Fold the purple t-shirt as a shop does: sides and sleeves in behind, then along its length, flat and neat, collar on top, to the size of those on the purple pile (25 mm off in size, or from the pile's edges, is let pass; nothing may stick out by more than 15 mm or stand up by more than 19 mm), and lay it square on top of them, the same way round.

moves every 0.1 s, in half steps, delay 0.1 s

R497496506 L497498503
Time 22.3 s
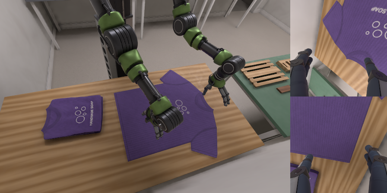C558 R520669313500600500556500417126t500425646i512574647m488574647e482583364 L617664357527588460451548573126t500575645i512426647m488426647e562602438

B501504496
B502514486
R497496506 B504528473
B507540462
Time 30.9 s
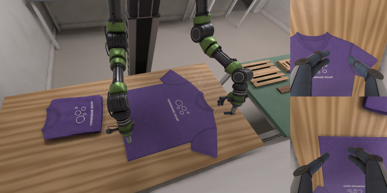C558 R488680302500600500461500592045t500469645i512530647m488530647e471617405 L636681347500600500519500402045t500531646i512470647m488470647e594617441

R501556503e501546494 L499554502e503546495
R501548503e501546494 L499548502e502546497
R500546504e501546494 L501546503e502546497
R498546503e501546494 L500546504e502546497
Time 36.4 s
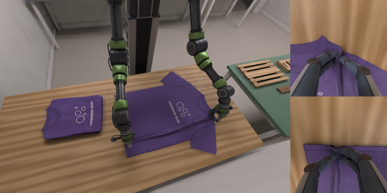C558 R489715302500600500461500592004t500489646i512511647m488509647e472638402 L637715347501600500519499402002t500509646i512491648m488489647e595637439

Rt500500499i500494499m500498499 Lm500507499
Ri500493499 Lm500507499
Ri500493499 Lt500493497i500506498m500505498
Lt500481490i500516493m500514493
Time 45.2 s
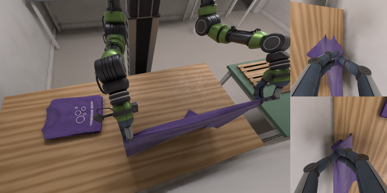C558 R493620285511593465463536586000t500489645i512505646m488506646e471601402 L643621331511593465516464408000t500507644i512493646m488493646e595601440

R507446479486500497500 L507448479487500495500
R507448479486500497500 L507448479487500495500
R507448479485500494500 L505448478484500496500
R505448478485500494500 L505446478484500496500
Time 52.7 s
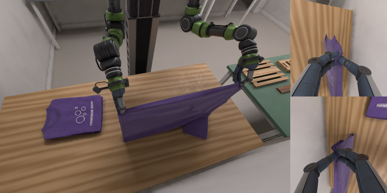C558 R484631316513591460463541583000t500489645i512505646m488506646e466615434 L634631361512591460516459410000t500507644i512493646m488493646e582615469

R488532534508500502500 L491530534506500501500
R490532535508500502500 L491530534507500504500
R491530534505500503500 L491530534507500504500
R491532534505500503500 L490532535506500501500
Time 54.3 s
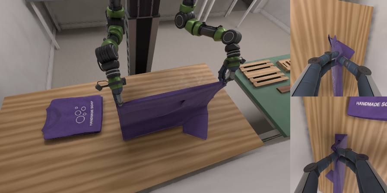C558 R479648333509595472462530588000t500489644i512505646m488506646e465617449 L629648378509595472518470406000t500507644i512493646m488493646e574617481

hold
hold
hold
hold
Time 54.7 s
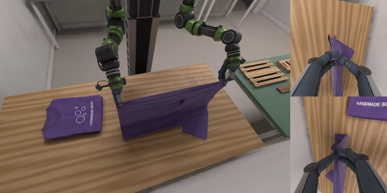C558 R479648333509595472462530588000t500489644i512505646m488506646e465617449 L629648378509595472518470406000t500507644i512493646m488493646e574617481

hold
hold
hold
hold
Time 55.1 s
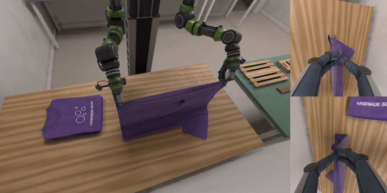C558 R479648333509595472462530588000t500489644i512505646m488506646e465617449 L629648378509595472518470406000t500507644i512493646m488493646e574617481

hold
hold
hold
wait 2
R495512513502500501500 L497512514502500501500
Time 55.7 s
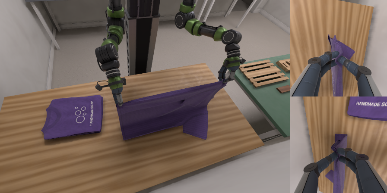C558 R479648333509595472462530588000t500489644i512505646m488506646e465617449 L629648378509595472518470406000t500507644i512493646m488493646e574617481

R491524525503500502500 L493524526504500500500
R489532533505500503500 L491532534506500501500
R490532535 L490532535
R490532535504500500500 L490532535503500502500
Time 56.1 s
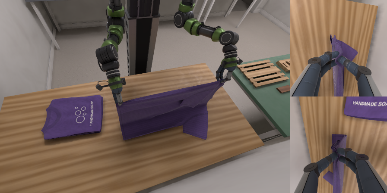C558 R477653337508596474461527588000t500489644i512505646m488506646e465617452 L627653382508596474518473405000t500507644i512493646m488493646e573617484

R488532534504500500500 L490532535503500502500
R489534533 L491534534
R489534533503500502500 L491534534504500500500
R489534533503500502500 L491534534504500500500
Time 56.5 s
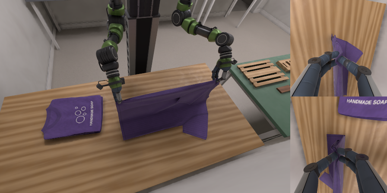C558 R476659343508597476461525589000t500490644i512505646m488506646e465617457 L626659388507597476518475405000t500507644i512493646m488493646e570617488

R489532533503500502500 L491532534
R491534534503500502500 L491532534503500502500
R491534534503500502500 L491532534
R491534534504500500500 L491532534503500502500
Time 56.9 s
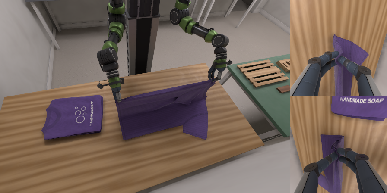C558 R474665348507597478461523589000t500490644i512505646m488506646e465617462 L624665394507597478518478404000t500507644i512493646m488493646e567617492

R489534533504500500500 L491534534504500500500
R489532533503502502500 L491534534504500500500
R489534533503502502500 L491534534504500500500
R489534533505500503500 L491534534503500502500
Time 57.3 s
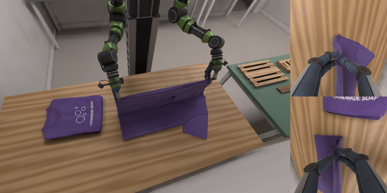C558 R472672355506598481461520590000t500490644i512505646m488506646e466616468 L622673401506598481518481404000t500507644i512493646m488493646e563616497

R489534533 L490534531503500502500
R489534533 L490534531
R489534533 L491534534
R489534533 L491534534
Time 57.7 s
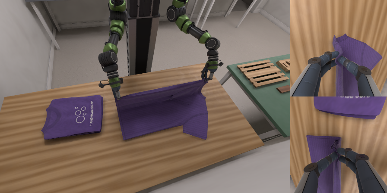C558 R470678360505598483461518590000t500490644i512505646m488506646e466615470 L620678405505598483518482403000t500506644i512493646m488493646e561616498

R491534534 L491534534
R491534534 L491534534
R489534533 L491534534
R489534533 L491534534
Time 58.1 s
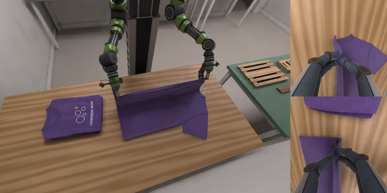C558 R469685366505598483461518590000t500490644i512505646m488506646e467615475 L619685411505598483518482403000t500506644i512493646m488493646e558615501

R489534533 L491536534
R491536534 L491534532498500499500
R489534533 L491536534
R490534531498500499500 L489534533
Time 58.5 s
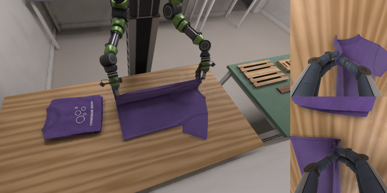C558 R467692372505598483461518590000t500490644i512505646m488506646e469613479 L617692418505598482518482403000t500506644i512493646m488493646e554614504

R489534533 L491534532
R489536533 L491534532498500499500
R489536533497500501500 L491536532
R490536531496500500500 L491536532497500498500
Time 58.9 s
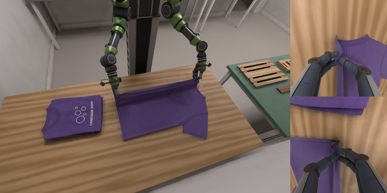C558 R465698377506598482461519590000t500490644i512505646m488506646e470613481 L615698423506598482518481403000t500506644i512493646m488493646e552613505

R490534531 L490534531497500498500
R489534533497500498500 L491534534494498499500
R489534533495500497500 L491534534
R490532531 L492532530497500498500
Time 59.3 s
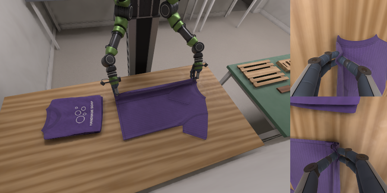C558 R463704383507598480461521590000t500490644i512505646m488506646e473612482 L614704428507598479518478404000t500507644i512493646m488493646e549612505

R493528526496500500500 L493528526497500498500
R493524521496500500500 L493524521497500498500
R495520518 L495520518497500498500
R495514513 L497516514497500498500
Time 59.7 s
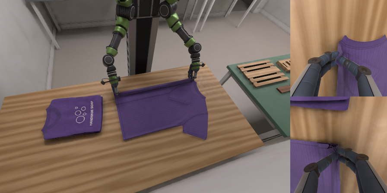C558 R462710388508597476461525589000t500490644i512505646m488506646e476612483 L612710433508597477518476405000t500507644i512493646m488493646e546612504

R496510511498500499500 L499510511
R496506507 L498506508
hold
hold
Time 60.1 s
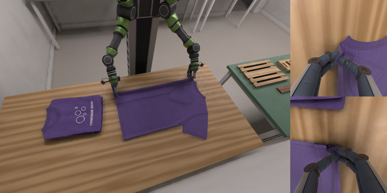C558 R461711389508597476461526589000t500490644i512505646m488506646e477612483 L612712434508597475518474405000t500507644i512493646m488493646e545612503

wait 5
R501500503503500502500t500528482i500478487m500477487 L499498502503500502500m500523487
R500498504507500504500t500518489i500488492m500487492 L498498503507500504500t500483489i500514492m500513492
R499498506510500503500t500497498i500509499m500508499 L497498505510500503500t500506499i500493499m500493499
R498496508510502503500t500481501i500523500m500522500 L498498508510500503500t500523501i500478500m500478500
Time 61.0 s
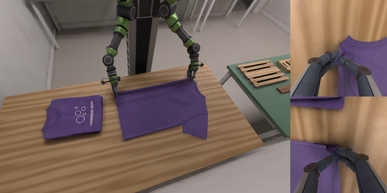C558 R461711389507597477461524589000t500490644i512505646m488506646e477612483 L611711435507597477518476404000t500507644i512493646m488493646e546612503

R498496508510502503500t500477502i500525501m500525501 L498496508510500503500t500526502i500475501m500476501
R499496506510500503500t500480502i500520501 L496496507510500503500t500522502m500480501
R501498507511500504500t500492501i500509501m500509501 L496496507511500504500t500509500i500491500m500492500
R499498506511500504500i500502500m500502500 L496498507511500504500t500502500i500498500m500498500
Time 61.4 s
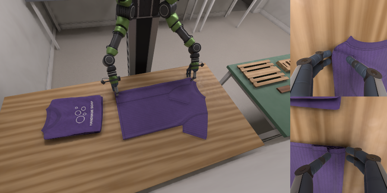C558 R461711391505599484461516591045t500468645i512530646m488530646e475612483 L611711436505599484518484403045t500532646i512470647m488470646e546612504

R498498508512500502500t500501500 L497498505511500504500t500499500
R498496508512500502500 L499496506512500502500
R499496506512500502500 L499496506512500502500
R498494503511500504500 L500494504511500504500
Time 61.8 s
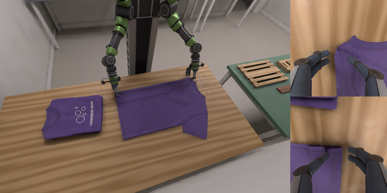C558 R461710392503600491461509592046t500468645i512531646m488531646e475612483 L610711437503600491519491402046t500532645i512469647m488469646e547612505

R499490502511500504500 L499492502511500504500
R500488500510500503500 L500488500510500503500
R501484498508500502500 L501484498508500502500
R500482496505500503500 L500480496508500502500
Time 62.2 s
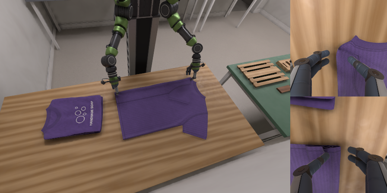C558 R461709393501600499461501592046t500468645i512531646m488531646e473612483 L610709438501600499519499402046t500532645i512469647m488469646e549612505

R501478494505500503500 L500478496508500502500
R501476494506500501500 L501476494
R503476490 L502476492
R504476489 L504476489
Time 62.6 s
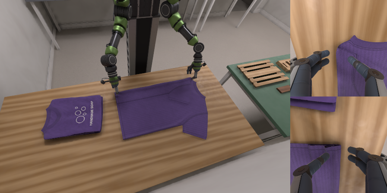C558 R461705392499600502461498592046t500468645i512531646m488531646e472612483 L610706437500600503519503402046t500532645i512469647m488469646e550613506

R506474485 L504476484
R506472481498500499500 L505474478
R510472474 L508470473497500501500
R510470469497500501500 L510470469
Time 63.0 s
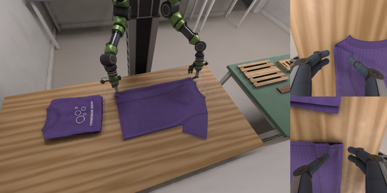C558 R462701389500600503461497592046t500468645i512531646m488531646e471612482 L611701434500600503519503402046t500532645i512469647m488469646e551613506

R510470465497500501500 L510468465496500500500
R512468461 L511468460
R514466455497500498500 L511466456
R514466458 L511466456498500499500
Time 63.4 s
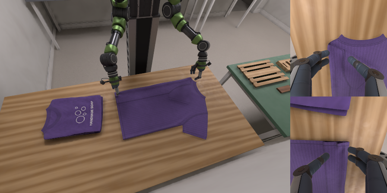C558 R464695383499600501461499592046t500468645i512531646m488531646e469613479 L613695428500600501519501402046t500532645i512469647m488469646e554614505

R510476469 L508476470
hold
L501496498
hold
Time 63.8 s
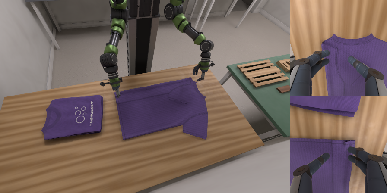C558 R466691376500600500461500592046t500468645i512531646m488531646e467614476 L615691422500600500519500402046t500532645i512469647m488469646e557614503

hold
hold
hold
L500502500
hold
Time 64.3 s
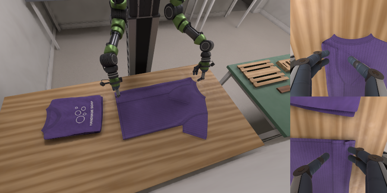C558 R466691376500600500461500592046t500468645i512531646m488531646e467614476 L615691422500600500519500402046t500532645i512469647m488469646e557614503

R499500502
hold
hold
R502500492t500505500i500495500m500495500 L500498491t500495500i500505500m500504500
R505500482 L500498479500502500500
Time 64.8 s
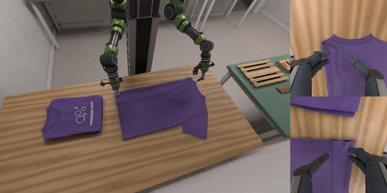C558 R466691376500600500461500592045t500468645i512531646m488531646e467614476 L615691421500600500519500402045t500532645i512469647m488469646e557615502

R509500471t500505500 L500498463t500495500i500505500m500504500
R512500461t500504500i500495500m500496500 L498500451500504500500t500496500i500505500m500504500
R516502450t500507498i500495499m500495499 L497500435500506500500t500499500i500501500m500501500
R519502442t500502500i500498500m500498500 L496500425500506500500t500494498i500505499m500504499
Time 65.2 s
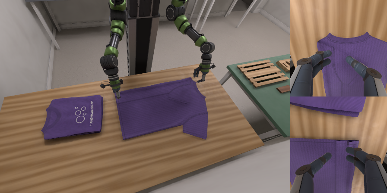C558 R467691372500600500461500592035t500474645i512526646m488526646e466615472 L615691416500600500518500402035t500526645i512475647m488474646e561615500

R522502436t500506498i500495499m500495499 L497498418500506500500t500499500i500501500m500503500
R522502435t500513496i500490497m500490497 L496498416500506500500t500495499i500504499m500503500
R521500434t500502500i500498500m500499500 L496498416497506501500t500490498i500508498m500507499
R520500435t500494502i500503501m500503501 L496498416497508501500t500501501i500499501m500500501
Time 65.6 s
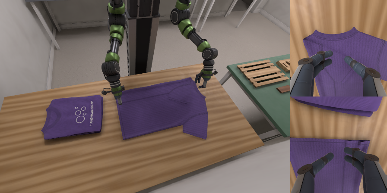C558 R471692359500600500461500592016t500484642i512517645m488518644e465617457 L614691399501600501513501401027t500522645i512478646m488477646e570617487

R520500435i500506502m500506502 L497498418i500497501
R522502436 L498498417500506500500m500497501
R522502436 L496498416500506500500
R522502436 L496498416500508500500
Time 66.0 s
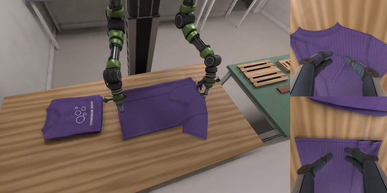C558 R475692348500600500461500592029t500476645i512522646m488522646e465617448 L614691385500600500510500400028t500523646i512478647m488478647e575616478

R522500435 L496498416498508499500
R521500434 L495498417498508499500
R520500435 L497498418500506500500
R521500438 L497496418499506502500
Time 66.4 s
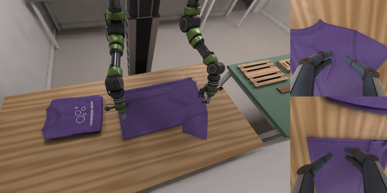C558 R479693336500600500461500592030t500476645i512523646m488523646e466615435 L613692369501600500505500400030t500524646i512477647m488477647e580614464

R519500444 L497496427499506502500
R516500451 L497496439
R510500465 L498498453498504499500
R509498475 L500498468
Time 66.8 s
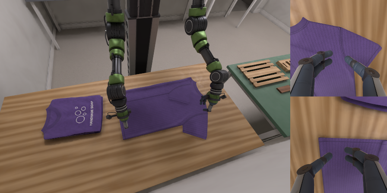C558 R482694325500600500461500592030t500476645i512523646m488523646e468612423 L613691355500600501501501400030t500524646i512477647m488477647e584609450

R504498489 L498498483
L498496495
hold
hold
